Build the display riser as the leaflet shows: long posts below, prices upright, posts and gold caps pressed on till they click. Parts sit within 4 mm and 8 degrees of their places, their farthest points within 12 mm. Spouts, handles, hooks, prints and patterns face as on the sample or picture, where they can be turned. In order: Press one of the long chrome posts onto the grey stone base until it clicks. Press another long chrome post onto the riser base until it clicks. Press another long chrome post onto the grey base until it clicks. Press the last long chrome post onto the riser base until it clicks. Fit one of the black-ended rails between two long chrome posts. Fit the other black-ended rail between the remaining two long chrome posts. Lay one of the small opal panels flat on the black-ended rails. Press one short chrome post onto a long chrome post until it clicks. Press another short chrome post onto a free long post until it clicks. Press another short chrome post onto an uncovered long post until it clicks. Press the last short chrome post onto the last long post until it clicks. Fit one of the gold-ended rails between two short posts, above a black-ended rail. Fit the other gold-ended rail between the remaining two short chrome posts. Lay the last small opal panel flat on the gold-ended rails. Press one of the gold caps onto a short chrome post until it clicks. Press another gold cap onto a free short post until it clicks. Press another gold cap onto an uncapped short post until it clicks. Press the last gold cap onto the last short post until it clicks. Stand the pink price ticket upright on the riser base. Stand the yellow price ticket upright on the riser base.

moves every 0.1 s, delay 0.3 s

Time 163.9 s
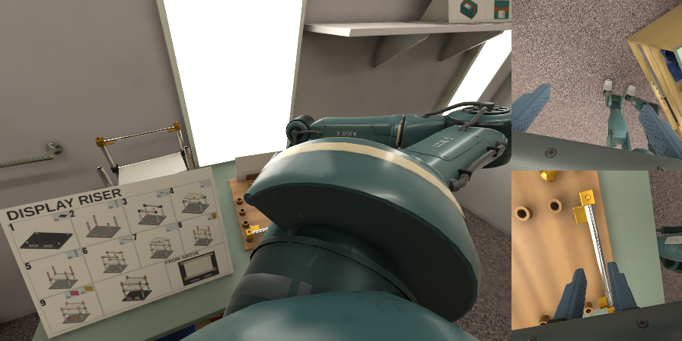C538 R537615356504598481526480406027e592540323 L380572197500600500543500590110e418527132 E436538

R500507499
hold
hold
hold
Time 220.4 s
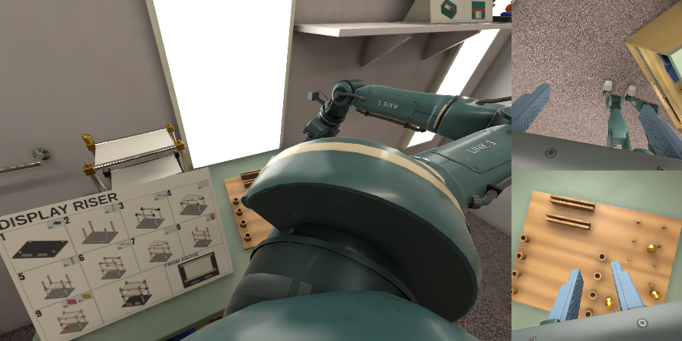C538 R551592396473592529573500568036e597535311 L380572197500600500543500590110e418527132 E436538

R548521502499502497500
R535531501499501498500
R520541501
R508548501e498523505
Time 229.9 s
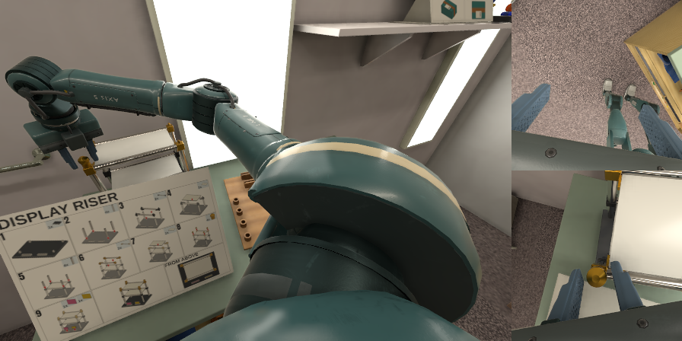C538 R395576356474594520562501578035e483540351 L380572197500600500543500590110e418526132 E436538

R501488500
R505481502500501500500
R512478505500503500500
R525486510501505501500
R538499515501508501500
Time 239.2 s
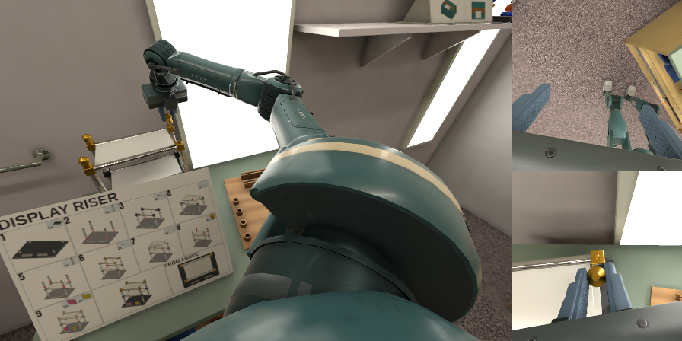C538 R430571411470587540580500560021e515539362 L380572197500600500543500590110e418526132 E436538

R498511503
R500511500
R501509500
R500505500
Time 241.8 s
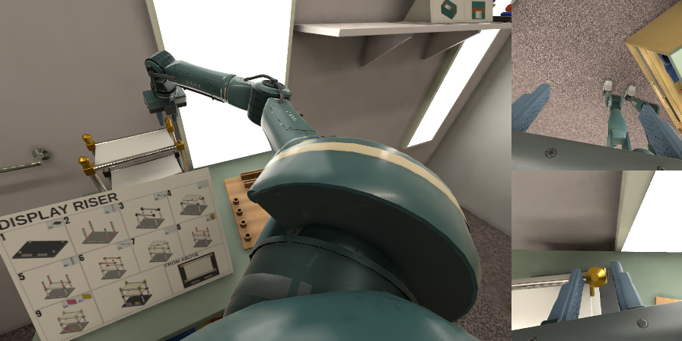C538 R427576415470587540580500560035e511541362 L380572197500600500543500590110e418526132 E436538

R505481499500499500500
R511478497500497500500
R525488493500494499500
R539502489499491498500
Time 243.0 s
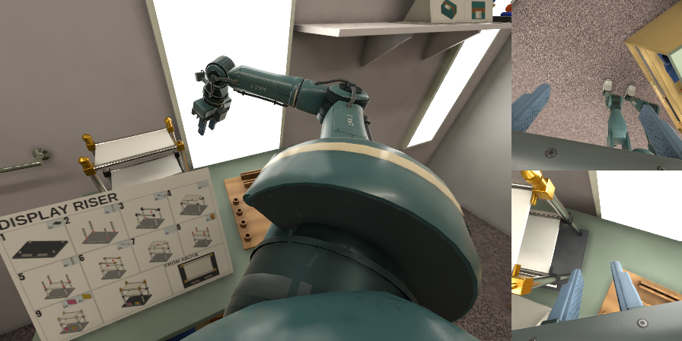C538 R468582403463589527555498584035e556541356 L380572197500600500543500590110e418526132 E436538

R556525483499486497500e540498469
R556526483499486497500
R556525483499486498500
R557525483499486498500e528501467
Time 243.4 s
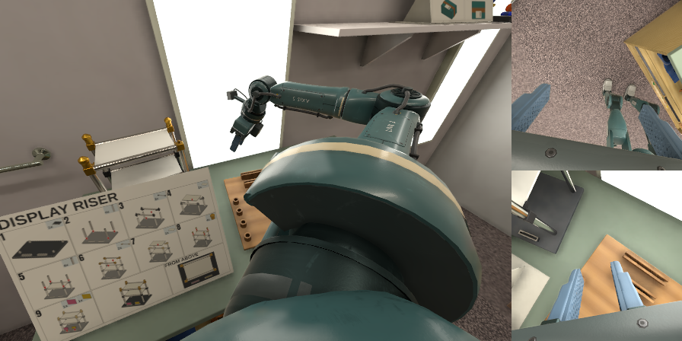C538 R493593396461591518536497593035e576540343 L380572197500600500543500590110e418526132 E436538

R557525483499486497500e523505470
R557525483499486497500
R556526483499486497500
R557526483499486497500e514505475
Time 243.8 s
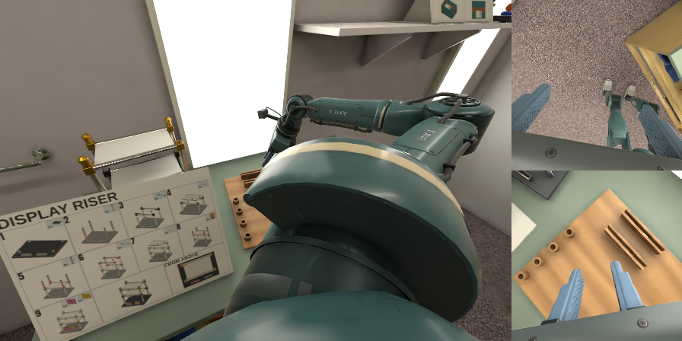C538 R518604389462592508515498599035e589540329 L380572197500600500543500590110e418526132 E436538

R557525484499485498500e511509477 Le500501500
R555525484499486498500e508509482
R546526486499488498500e505509487
R535526490500491498500
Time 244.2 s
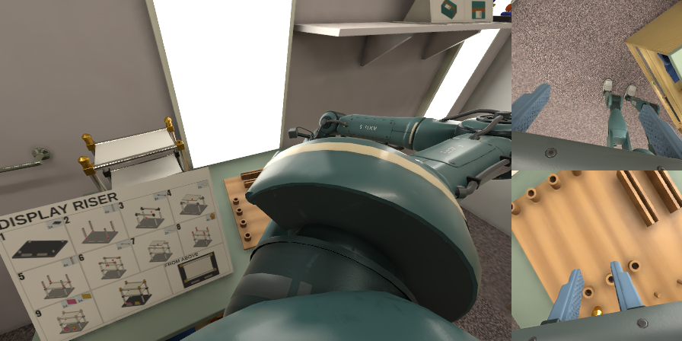C538 R543615381464593499494499600035e595543317 L380572197500600500543500590110e418526132 E436538

R520520494500495498500
R509514497
R503507500500499499500
hold
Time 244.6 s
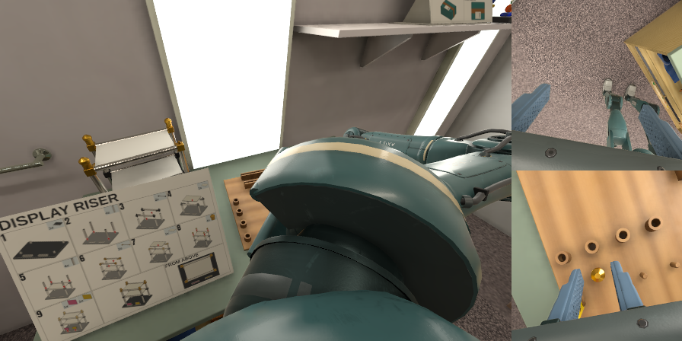C538 R559626377466594493481500598035e597547313 L380573197500600500543500590110e418527132 E436538

hold
hold
R499505499
R498512499
R499519500
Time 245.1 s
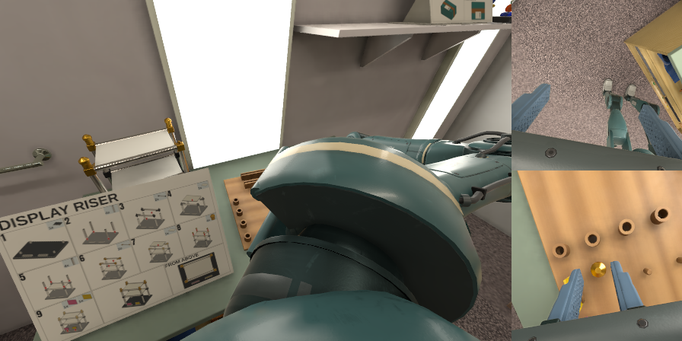C538 R560628377467594493480500598035e597548314 L380573197500600500543500590110e418527132 E436538

R499522500
R500519500
R500513500
R500506500
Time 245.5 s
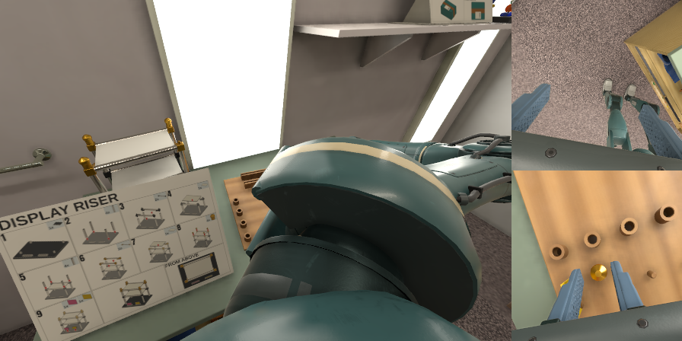C538 R559634376467594493480500598035e596550315 L380572197500600500543500590110e418527132 E436538

hold
hold
R500500500500500500465
hold
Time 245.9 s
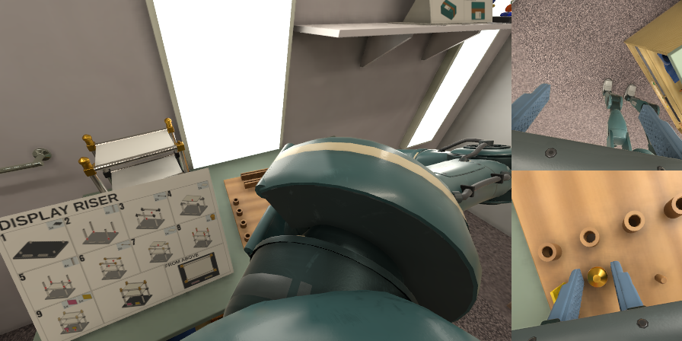C538 R559639376467594493480500598035e595552316 L380572197500600500543500590110e418527132 E436538

hold
hold
hold
hold
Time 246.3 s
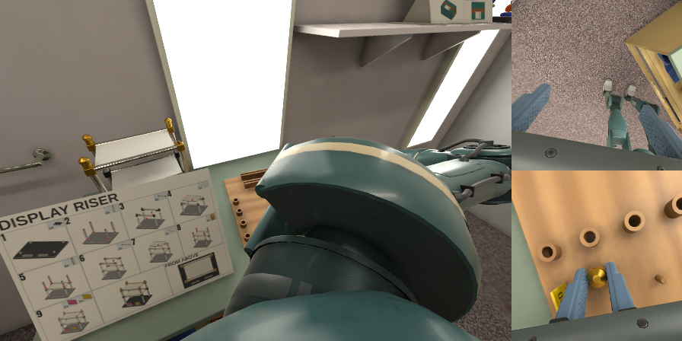C538 R559639376467594493480500598022e595552316 L380573197500600500543500590110e418527132 E436538

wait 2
R500495500
R499489500e502498497
R494481500500501500500e503494495
R487473501500503500500
R473468501500506500500
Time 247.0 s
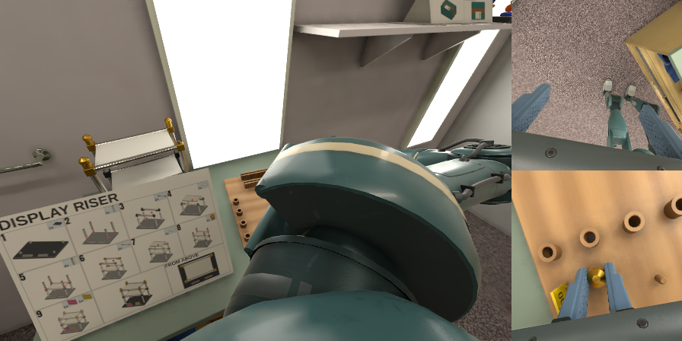C538 R559637376467594493480500598021e596551315 L380572197500600500543500590110e418527132 E436538

R459467501500509500500
R449468502500512501500e497486509
R445468502499513501500e495491513
R444468501499513501500e491490517
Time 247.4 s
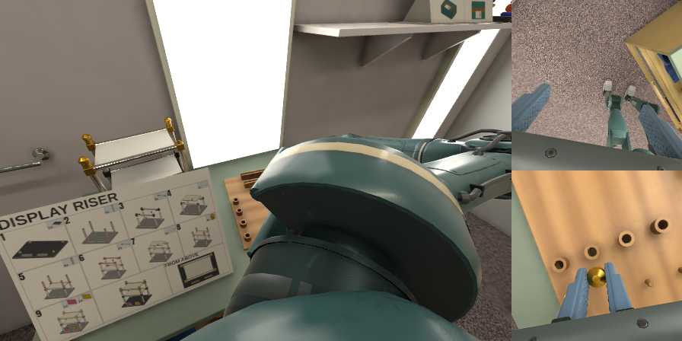C538 R547623377467594496488500599021e596544316 L380572197500600500543500590110e418526132 E436538

R444468502500513500500e489490521
R444468502500513500500e485494526
R444468501499513501500e482497529 Le500499500
R444469502499513501500e477496532
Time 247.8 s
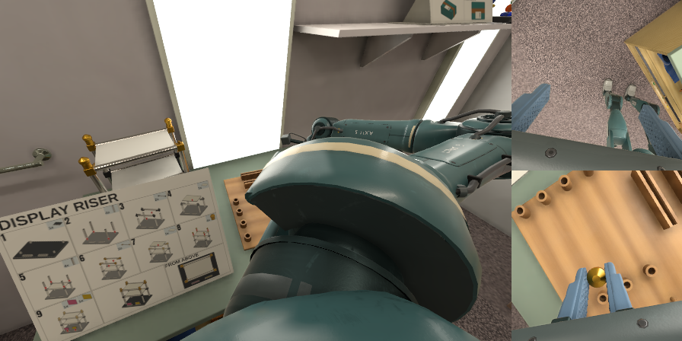C538 R526611377466594502505500600021e592539323 L380572197500600500543500590110e418527132 E436538

R444469501500513500500e473501534
R443467501500513500500e467503536
R444468502500513500500e462506537
R445469502499513500500
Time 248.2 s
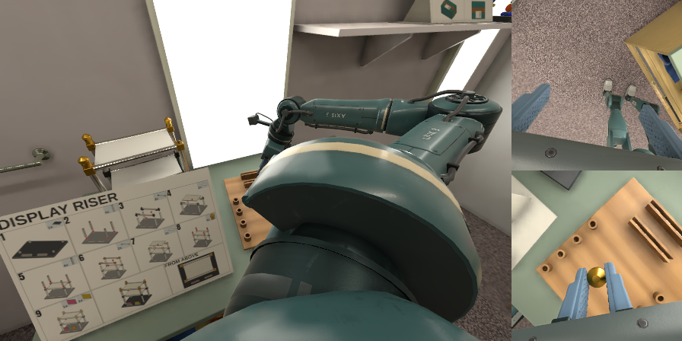C538 R502597378467594508525501597021e582538337 L380572197500600500543500590110e418526132 E436538

R444468502500513501500
R445469501500513500500
R446469502500513500500
R451475502500511500500
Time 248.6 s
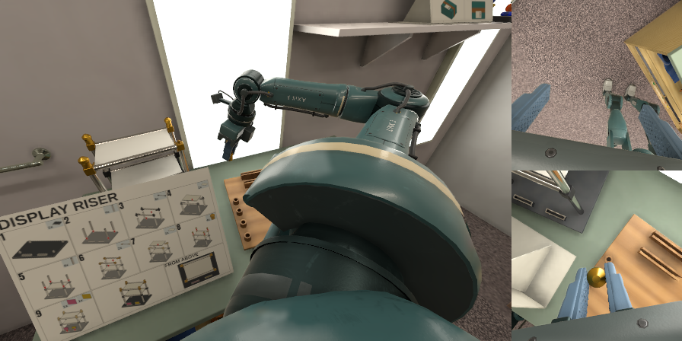C538 R474581378470594515545501589020e563540353 L380572197500600500543500590110e418527132 E436538

R460483500500509500500
R474492500501506501500
R487499500501503501500
R496501501
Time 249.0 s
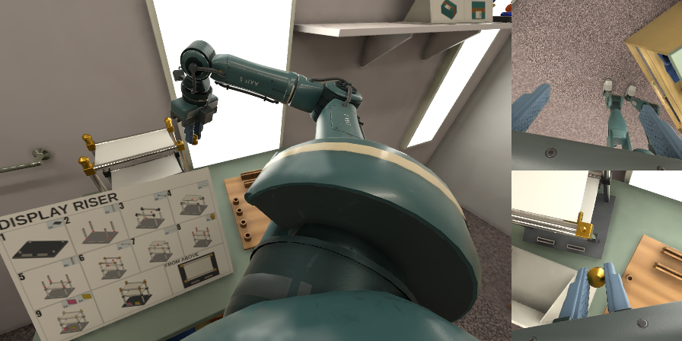C538 R453570379474595519560501580019e539541361 L380572197500600500543500590110e418527132 E436538

hold
R500501500
hold
R500500501
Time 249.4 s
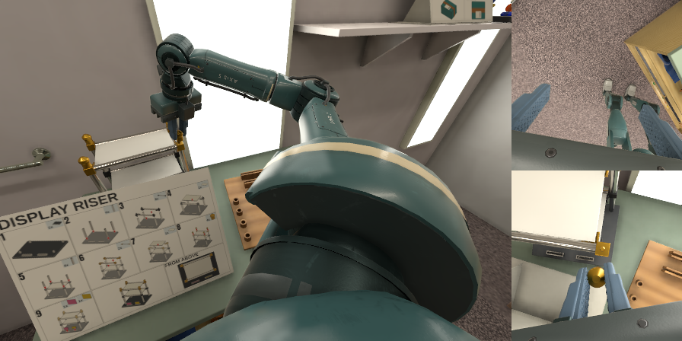C538 R449570379473594521562500578019e536541362 L380572197500600500543500590110e418527132 E436538

R496501506
R492503512
R491506515
R492507515
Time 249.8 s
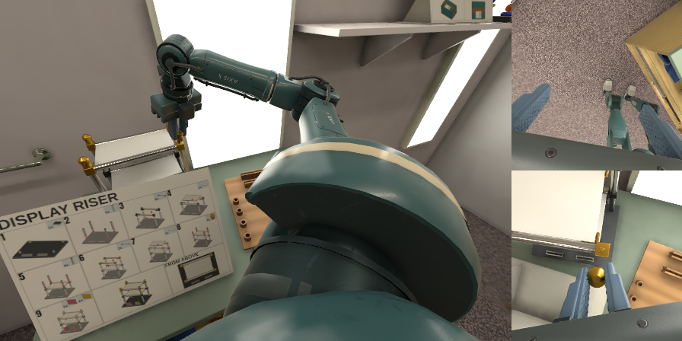C538 R449570379473594521562500579019e535541362 L380572197500600500543500590110e418527132 E436538

R495509509
R498511503
R500511500
R501509500
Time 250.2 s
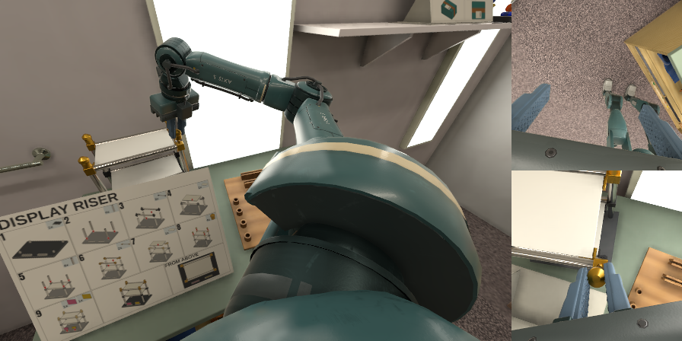C538 R445573385473594520562501579019e532542362 L380572197500600500543500590110e418527132 E436538

hold
hold
R500504500
hold
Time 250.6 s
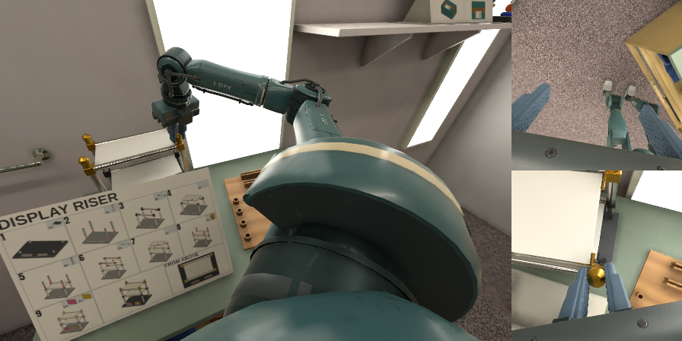C538 R445576386473594521562500579020e532543363 L380572197500600500543500590110e418527132 E436538

hold
R500507500
R500511500
R500516500
R500520500
R500522500
R500524500
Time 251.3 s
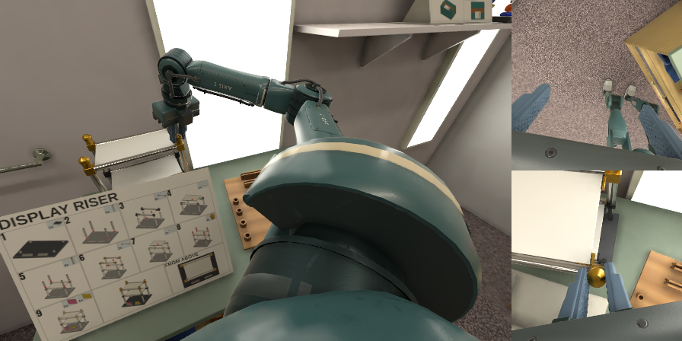C538 R445576386471593522562501578020e533543363 L380572197500600500543500590110e417527133 E436538

hold
hold
R501524500
hold
